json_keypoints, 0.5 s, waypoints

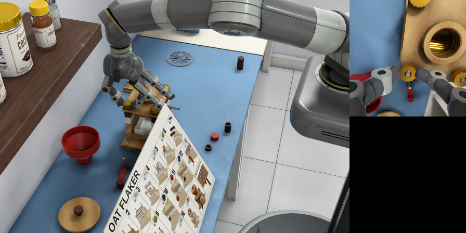R 638 132 167, -2 -1 -100, -98 -17 2, 19, tips 0 -22 175, 30 126 155, 0 20 177, -30 127 155. Base. Camera 89 1090 1098, 28 -68 -67, -93 -38 -1
{"arm": {"points": [639.9, 132.7, 287.1, 657.4, 135.1, 166.8, 618.7, 128.3, 167.4], "thumb": [0.0, -22.1, 174.7], "index": [30.3, 126.4, 155.4], "middle": [0.0, 20.4, 177.1], "ring": [-30.3, 126.6, 155.2]}, "base": [0.0, 0.0, 0.000]}

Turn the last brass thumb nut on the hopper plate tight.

{"arm": {"points": [640.3, 132.3, 287.8, 649.9, 131.1, 167.6, 626.2, 132.7, 168.1], "thumb": [0.0, -0.7, 165.8], "index": [30.3, 126.4, 155.7], "middle": [0.0, -14.9, 159.9], "ring": [-30.3, 126.5, 155.4]}}
